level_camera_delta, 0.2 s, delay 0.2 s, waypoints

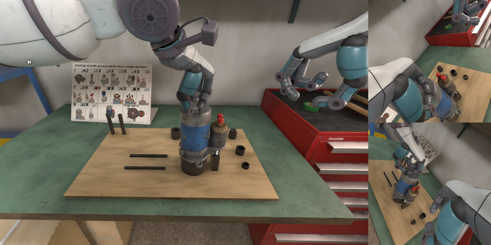R 249 139 307, 0 100 0, -52 0 86, 12, tips 24 36 134, 26 81 136, 9 54 93. L 29 193 374, -1 100 1, -54 0 -84, 0, tips 24 -45 133, 27 -69 136, 8 -54 91. Base. Camera 436, 0 52 86, 100 0 0

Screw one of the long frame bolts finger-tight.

R500499500500499500501t500500500i500500500m500500500 L501500500500544499500t500495498i501507496m500500496 B500500500
